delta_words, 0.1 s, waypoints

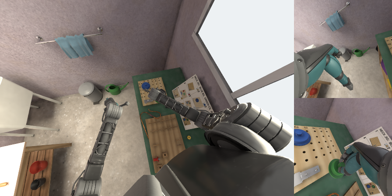R 111 829 330, 0 99 -14, 68 10 72, 13, tips 15 30 124, 24 58 125, 7 59 125, -10 43 56. L -230 690 205, 0 100 0, 67 0 -74, 96, tips 15 12 123, 21 -106 124, 4 -106 125, -13 -107 122. Base. Camera 971, 0 93 36, 100 0 0

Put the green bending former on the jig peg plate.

R right 2 away 76 tipaway 4 cw 2 close 13t502519494i498491496m499491496r500499501
